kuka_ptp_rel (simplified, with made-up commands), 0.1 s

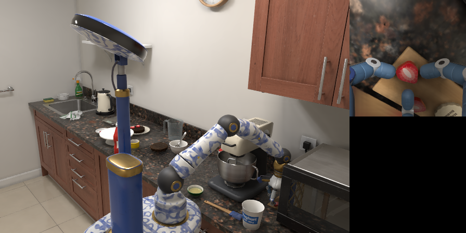R joints 16 47 -13 81 12 54 -41, 556 -222 22, -1 1 -100, 99 15 -1, 37, tips 0 -27 133, 23 13 133, -23 13 132. Torso joints 576. Base. Camera -681 -826 871, 64 70 -31, 74 -67 1

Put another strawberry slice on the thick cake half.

PTP_REL {A1 0.07, A2 0.53, A3 0.12, A4 -0.02, A5 0.07, A6 -0.51, A7 -0.03}
GRIP(37.1)
